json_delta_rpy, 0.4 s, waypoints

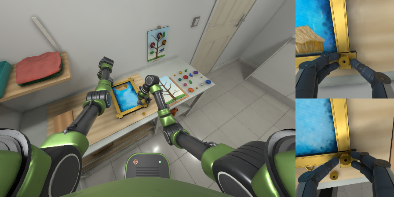R 536 29 855, 2 -3 -100, 44 -90 4, 25, tips 0 -21 146, 12 21 146, -12 21 146. L 730 366 855, 0 -4 -100, -27 96 -4, 24, tips 0 21 146, 12 -21 146, -12 -20 147. Base. Head 0 55. Camera 108 1 1538, 57 0 -82, 0 -100 0

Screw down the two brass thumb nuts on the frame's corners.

{"right": {"position": {"x": 0.7, "y": 0.7, "z": 0.0}, "rotation": {"roll": -0.1, "pitch": 0.1, "yaw": -18.8}, "grip": 0.09, "thumb": {"thumb_x": 0.0, "thumb_y": 10.3, "thumb_z": -3.0}, "index": {"index_x": 0.0, "index_y": -7.4, "index_z": -1.5}, "middle": {"middle_x": 0.0, "middle_y": -6.5, "middle_z": -1.5}}, "left": {"position": {"x": 0.2, "y": -0.2, "z": -0.6}, "rotation": {"roll": -0.1, "pitch": -0.2, "yaw": -18.3}, "grip": 0.03, "thumb": {"thumb_x": 0.0, "thumb_y": -7.7, "thumb_z": -2.4}, "index": {"index_x": 0.0, "index_y": 4.7, "index_z": -0.9}, "middle": {"middle_x": 0.0, "middle_y": 6.3, "middle_z": -1.4}}, "base": {"forward": 0.0, "left": 0.1, "turn_left": 0.0}, "head": {"pan": 0.0, "tilt": -0.1}}
